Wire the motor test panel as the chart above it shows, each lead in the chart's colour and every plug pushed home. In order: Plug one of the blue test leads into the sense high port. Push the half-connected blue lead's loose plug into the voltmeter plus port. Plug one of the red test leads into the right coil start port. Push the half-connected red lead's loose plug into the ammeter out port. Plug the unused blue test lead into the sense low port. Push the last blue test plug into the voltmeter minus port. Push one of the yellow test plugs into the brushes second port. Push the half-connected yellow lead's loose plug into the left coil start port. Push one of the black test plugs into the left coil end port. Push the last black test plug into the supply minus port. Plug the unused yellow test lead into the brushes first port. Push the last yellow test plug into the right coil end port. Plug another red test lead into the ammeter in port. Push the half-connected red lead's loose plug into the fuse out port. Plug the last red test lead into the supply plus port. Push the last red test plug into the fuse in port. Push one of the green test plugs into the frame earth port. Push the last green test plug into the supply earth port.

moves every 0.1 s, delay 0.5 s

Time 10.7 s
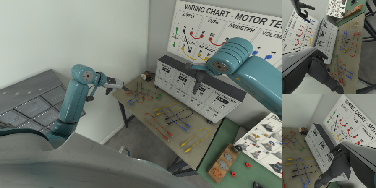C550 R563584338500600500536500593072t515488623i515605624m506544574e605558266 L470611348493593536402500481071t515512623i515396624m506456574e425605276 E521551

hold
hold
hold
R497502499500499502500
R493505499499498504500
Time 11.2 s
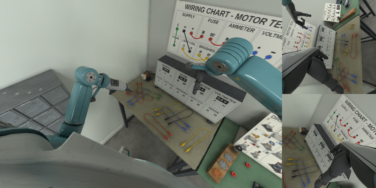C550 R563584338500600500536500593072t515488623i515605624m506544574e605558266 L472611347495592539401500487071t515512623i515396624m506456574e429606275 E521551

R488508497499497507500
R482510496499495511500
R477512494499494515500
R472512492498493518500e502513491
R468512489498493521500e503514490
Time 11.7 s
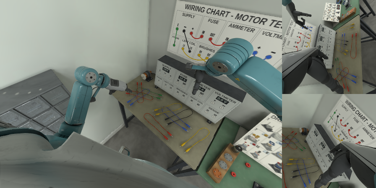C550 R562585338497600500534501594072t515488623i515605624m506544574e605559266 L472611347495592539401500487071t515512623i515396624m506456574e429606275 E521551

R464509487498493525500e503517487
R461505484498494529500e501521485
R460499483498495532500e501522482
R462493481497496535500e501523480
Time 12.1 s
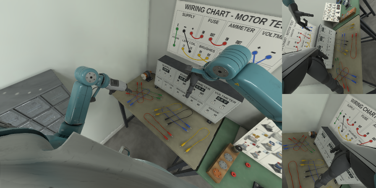C550 R552590336477597496525509596072t515488623i515605624m506544574e605564263 L472611347495592539401500487071t515512623i515396624m506456574e429606275 E521551

R465484481497498539500e500524477
R470477482496501542500e500525474
R479470485495504544500e499524472
R490464489495507545500e498524470
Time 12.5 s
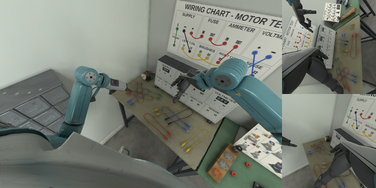C550 R534591329441580490510520598072t515488623i515605624m506544574e606572257 L472611347495592539401500487071t515512623i515396624m506456574e429606275 E521551

R504461494493511547500e497523467
R516462496492514548500e495523464
R525464496492516548500e491524461
R535470495491519549500e487525459
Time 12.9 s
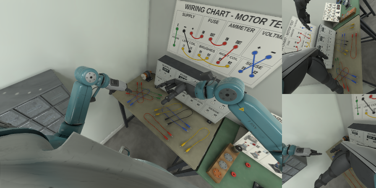C550 R520580321406533487496527596072t515488623i515605624m506544574e606582247 L472611347495592539401500487071t515512623i515396624m506456574e429606275 E521551

R546480496489522548500e485523456
R558494496486524547500e483519454
R567509494483527546500e481516452
R572526489480529544500e480512451
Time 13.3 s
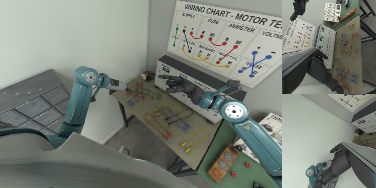C550 R525561319407465506493534594072t515488623i515605624m506544574e604592232 L472611347495592539401500487071t515512623i515396624m506456574e428606275 E521551

R572544482477530541500e481508451
R574549480477529541500e484504459
R580542489482525544500e490502479
R583534496488523546500e496501496
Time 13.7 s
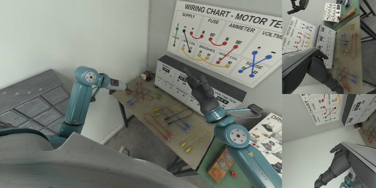C550 R551556319457421543497549587072t515488623i515605624m506544574e598599213 L472611347495592539401500487071t515512623i515396624m506456574e429606275 E521551

R579532495492523547500e499502503
R568533489494522547500e499502504
R556533483495521546500e499501504
R544532480496519544500e500501504
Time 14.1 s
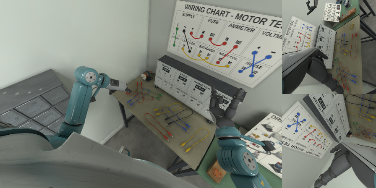C550 R586574314528435571491572569072t515488623i515605624m506544574e593601197 L472611347495592539401500487071t515512623i515396624m506456574e429606276 E521551

R533531478496518542500e500501503
R524529478497517540500
R515524479498515538500
R507520479498513535500
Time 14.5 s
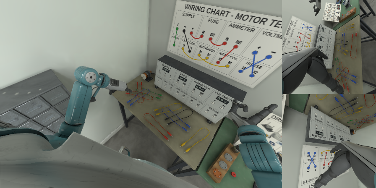C550 R618590309579481558465564569072t515488623i515605624m506544574e593601198 L472611347495592539401500487071t515512623i515396624m506456574e429606275 E521551

R501515480498511533500 L500500500
R497511482498510530500
R494507484499508528500
R493505486499507525500
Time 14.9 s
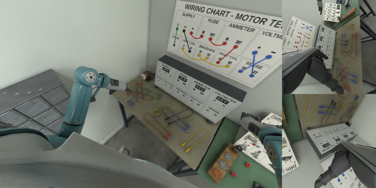C550 R629605299586534537451541577072t515488623i515605624m506544574e593601198 L472611347495592539401500487071t515512623i515396624m506456574e429606275 E521551

R492502487499505522500
R492499488499504519500
R492498490499503516500
R493498492499503513500
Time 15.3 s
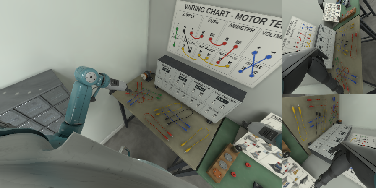C550 R627611290567570525448520583072t515488623i515605624m506544574e593601198 L472611347495592539401500487071t515512623i515396624m506456574e429606275 E521551

R494498493500502511500e497502502
R496498495500501508500
R497499497500500505500
hold
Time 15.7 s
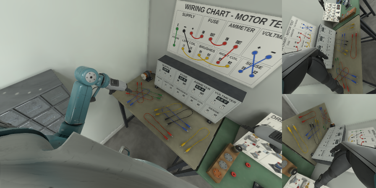C550 R623612285545587520450506586072t515488623i515605624m506544574e593601198 L472611347495592539401500487071t515512623i515396624m506456574e429606275 E521551

hold
hold
hold
R500503500e505499495 L500504500e492501501
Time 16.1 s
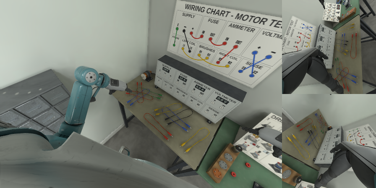C550 R621611283535592519451500587072t515488623i515605624m506544574e593601199 L472611347495592539401500487071t515512623i515396624m506456574e429606275 E521551

R500509500e510501490 L500509500e483503503
R500515499e512505489 L500515500e479508504
R500520500e512510490 L500520500e480512504
R500525500e511512490 L500525500e480514503
R501527500e509513490 L500527500e482515502
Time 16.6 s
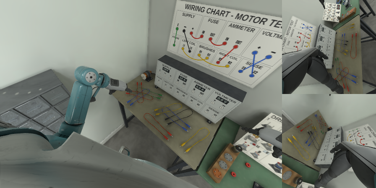C550 R621611283534592519451500587072t515488623i515605624m506544574e593601198 L472611347495592539401500487071t515512623i515396624m506456574e427606276 E521551

R500524500e508514493 L500524500e486515502
R500523500e507515495 L500523500e488515503
R500522500e506515496 L500523500e489516503
R500522500e506515496 L500522500e490516503
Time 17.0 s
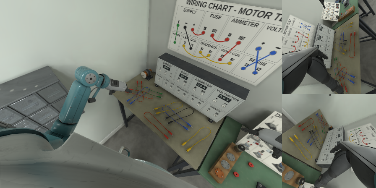C550 R620612282534592519451500587072t515488623i515605624m506544574e598597193 L472612347495592539401500487071t515512623i515396624m506456574e419603276 E521551

R500520500e506515497 L500520500e492516504
R500520500e506515497 L500520500e492516504
R500521500500501501500e506515497 L500521500e491515504
R500522500e505515497 L500521500e491515504
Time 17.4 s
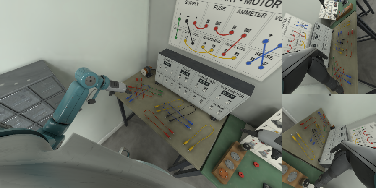C550 R620613281534592519451500587072t515488623i515605624m506544574e601594189 L472613346495592539401500487071t515512623i515396624m506456574e413600277 E521551

R500522500500500500500e505515497 L500522500e491515504
R500522500e506515496 L500522500e490514504
R500521500e506514497 L500521500e490514505
R500521500e506513496 L500522500e490513505
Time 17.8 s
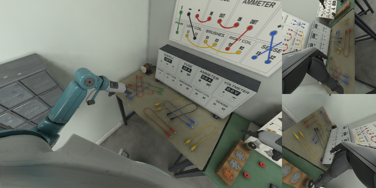C550 R620613280534592519452500588072t515488623i515605624m506544574e603591186 L471613345495592539401500487071t515512623i515396624m506456574e408598277 E521551

R500521500e507512496 L500522500e489511505
R500518500e508511496 L500518500e488509507
R500513500e509509497 L500513500e488507509
R500507500e508502497 L500506500e489500508
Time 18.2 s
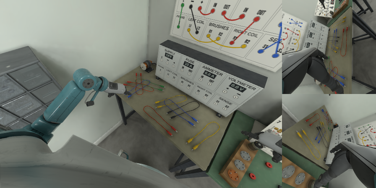C550 R619613279534592519452500587072t515488623i515605624m506544574e604588183 L471613343495592539401500487071t515512623i515396624m506456574e404594277 E521551

Re505497498 Le492495505
hold
hold
hold
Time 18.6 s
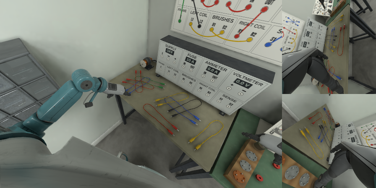C550 R618612277534592519452500588072t515488623i515605624m506544574e607584180 L470612342495592539401500487071t515512623i515396624m506456574e398590278 E521551

hold
hold
hold
hold
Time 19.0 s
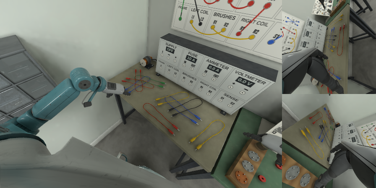C550 R618611277534592519452500587072t515488623i515605624m506544574e608582179 L470611341495592539401500487071t515512623i515396624m506456574e396587279 E521551

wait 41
R496503507500505499500t500504501i500491502
R492507516500511499500t500509502i500485502
R486513528500519498500t500511501i500484497
R480517538501526497500t500512500i500489492e475541547
R476519545501530496500t500510496i500490485e461547561
R474519548501532496500t500510490i501490486
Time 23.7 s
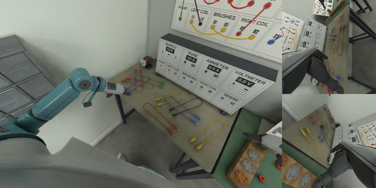C550 R618612278535592518454500589070t515489623i515603624m506544574e608583180 L470611341495592539401500487071t515512623i515396624m506456574e396587279 E521551

R474520550500533496500t500512483i501490491
R473521550499533496500t500510486i501490497
R472521549499533496500t501511491i501494499e462502571
R473520548499532495500t501510497i501495500e474488570
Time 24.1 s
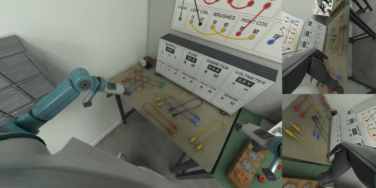C550 R611619292542591505487501599045t515504624i515583617m506544574e599598199 L470611341495592539401500487071t515512623i515396624m506456574e396587279 E521551

R478519543499529496500t501509499e473481565
R480518539499526497500t500503499i501494498m500500499e469477560
R482521532498522498500t500496500i500498500m500499500e475473553
R487526523498518499500t500501500i500499500m500500501e484471544
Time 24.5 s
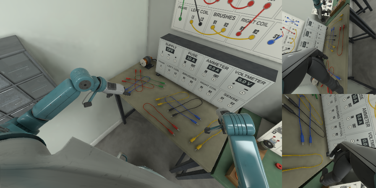C550 R600627312544588483535501594024t516518607i517570608m506544574e579606229 L470611341495592539401500487071t515512623i515396624m506456574e396587279 E521551

R494526513500512499500m500500501e492476529
R500521503500506500500e500488513
R502514498t501505498i501494498m500500499e504497502
Rt501513495i502486494m500500497e504501498
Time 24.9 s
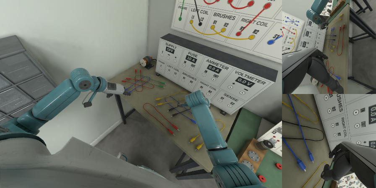C550 R591635328538585464568500573016t517524606i518565607m506543574e568596255 L470611341495592539401500487071t515512623i515396624m506456574e396587279 E521551

R500502499t500502500i500498500m500501500
Rt500497502i499506503m500500501
Rm500500502
hold
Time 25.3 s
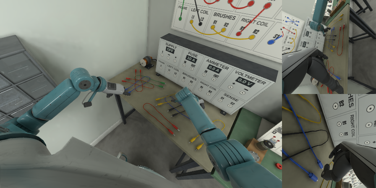C550 R589643331535584459576500564012t517528606i518565607m506543574e566589263 L470611341495592539401500487071t515512623i515396624m506456574e396587279 E521551

hold
hold
R496500505501499500500
R492501508e497491509
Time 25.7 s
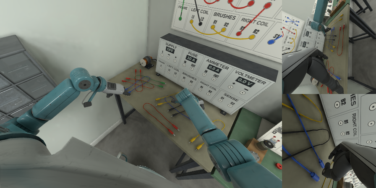C550 R589644330534585459576500565010t517530606i518564608m506544574e567589263 L470611341495592539401500487071t515512623i515396624m506456574e396587279 E521551

R493505507e498490509
R498511503e498493506
R500515500e498495505
R500515500e498495505
R501511500e499496503
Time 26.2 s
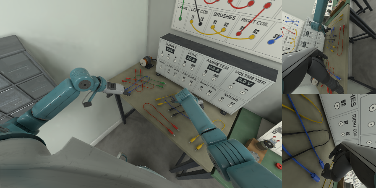C550 R588644332535585460576500565011t518529606i518565608m506544574e566588265 L470611341495592539401500487071t515512623i515396624m506456574e396587279 E521551

R502507498e501499500
R504503496e507502496
R505502493e512505493
R506501493e513506492
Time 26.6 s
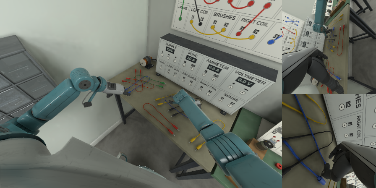C550 R587650333535585460576500565011t518529606i518565608m506544574e565585267 L470611341495592539401500487071t515512623i515396624m506456574e396587279 E521551

R506501493e512505493
R504502495
R502503497
hold
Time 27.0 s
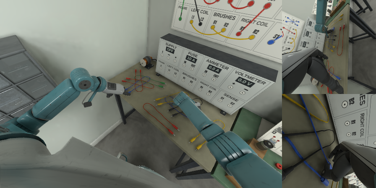C550 R588651331535585460576500565011t518529606i518565608m506544574e567586266 L470611341495592539401500487071t515512623i515396624m506456574e396587279 E521551

hold
hold
Rt500502500i500498500
Rt500505500i500496500
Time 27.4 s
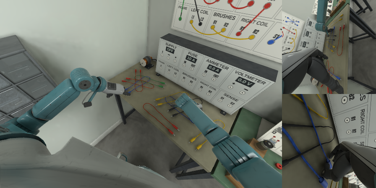C550 R590652329535585461576499565011t518529606i518565607m506544574e571587264 L470611341495592539401500487071t515512623i515396624m506456574e396587279 E521551

hold
Ri500496501
Ri500496501
Rt500501501i500496501
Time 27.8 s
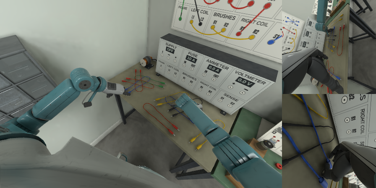C550 R590652329535585461576499565010t517529606i518565607m506544574e571587264 L470611341495592539401500487071t515512623i515396624m506456574e396587279 E521551

Rt500502500i500495500
Rt500499499i500499499
Rt501503497i501496497m500500498
Rt501508496i501493496m500500497
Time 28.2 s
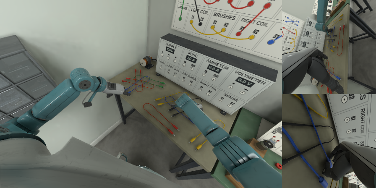C550 R590652329535585461576499565004t517534606i518561607m506543574e571587264 L470611341495592539401500487071t515512623i515396624m506456574e396587279 E521551

Rt502509496i502492497m500500497
R500498500t501509496i501491496m500500497
R500493500t501509496m500500497
R499483501t501508496i502492496m500500497
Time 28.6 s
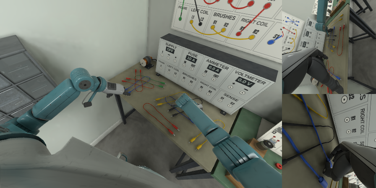C550 R590652329535585460576499565003t517534605i518559607m506544574e571587264 L470611341495592539401500487071t515512623i515396624m506456574e396587279 E521551

R497472503500499499500t500505498i501495498m500500497
R494460505499494499500t500504498i501496498m500500497
R492451507498489498500m500500497
R491444506497482497500m500500497
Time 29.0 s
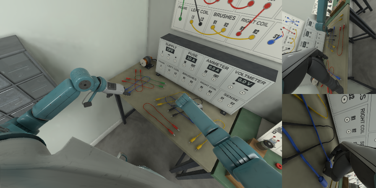C550 R590651329535585460576500565002t518534606i518558607m506544570e571587264 L470611341495592539401500487071t515512623i515396624m506456574e396587279 E521551

R489440506496476495500t501506498i501494498e525489500
R489439505496473494500t501507497i501493497m500501498e527485501
R489438505496472494500t501508496i501492496e525482503
R489438505497471493500t501509495e523480503
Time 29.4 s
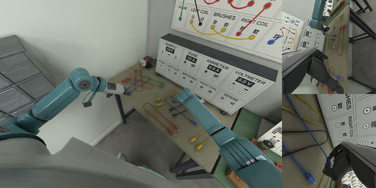C550 R588635331539584463570499572002t518534606i519558607m506544566e577586263 L470611341495592539401500487071t515512623i515396624m506456574e396587279 E521551

R488439505497471493500t501510495i502491495e522477504
R489439505498472493500
R489438505499472493500t501511495i502490495
R489438505500471493500
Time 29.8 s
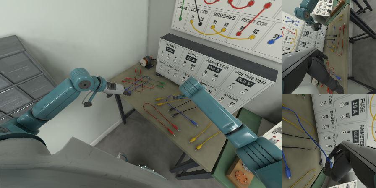C550 R584609334557579477538499592002t518534606i519558608m506545563e588581263 L470611341495592539401500487071t515512623i515396624m506456574e396587279 E521551

R489438504501471493500
R489438504502472494500
R489438505502472494500e516468502
R489439505503471494500
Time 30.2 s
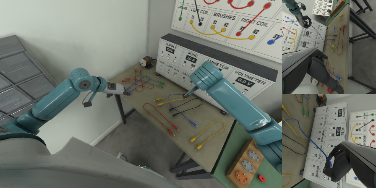C550 R580582337570571503496500600002t518535606i520558608m506545563e597571265 L470611341495592539401500487071t515512623i515396624m506456574e396587279 E521551

R489439504504471495500
R490439504505471495500
R490439504505472495500
R490441504505473496500
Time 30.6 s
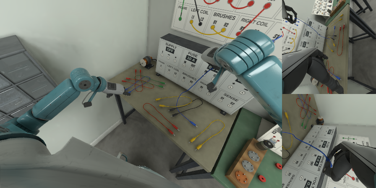C550 R575556340569564534455500589002t518535606i520558608m506545563e603558266 L470611341495592539401500487071t515512623i515396624m506456574e396587279 E521551

R490445503505474497500
R493458503504480498500
R496473502503487499500
R498488501502494499500
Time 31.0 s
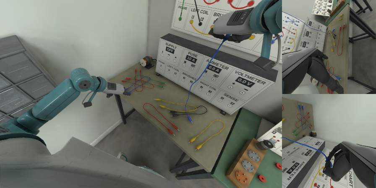C550 R570529343552556565422500563002t518535606i520558608m506545563e608546266 L470611341495592539401500487071t515512623i515396624m506456574e396587279 E521551

R499496500501498500500t502509495i501491494
Rt502505497i500494496
Rt501504498i499495497
Ri500495497
